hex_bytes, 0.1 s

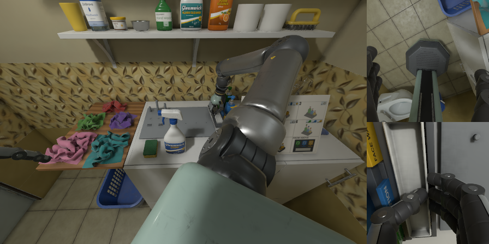R 214 521 661, -4 100 2, -100 -3 -7, 0, tips 0 -9 144, 23 8 146, 0 7 146, -23 7 146. L -392 277 101, 0 100 0, 49 0 87, 126, tips 0 76 145, 23 -74 147, 0 -74 147, -23 -74 147. Base. Head -61 42. Camera 1409, 0 68 74, 100 0 0

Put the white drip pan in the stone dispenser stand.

7FE80080C7FE81F801FFF800800800800800800800800800800800800800800800800800800000800800800800800800800800800800800800800800800800800
